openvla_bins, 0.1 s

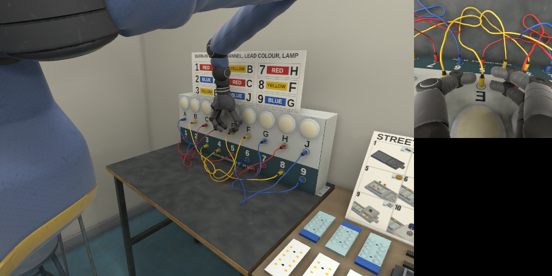R 92 -33 1103, 12 90 42, -72 -21 66, 26, tips 0 -24 159, 15 24 160, -15 24 160. Base. Camera 511, -1 -94 -33

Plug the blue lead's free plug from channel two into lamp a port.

130 131 131 128 128 128 32 128 127 128 128 128 128 128 128 128 128 128 128
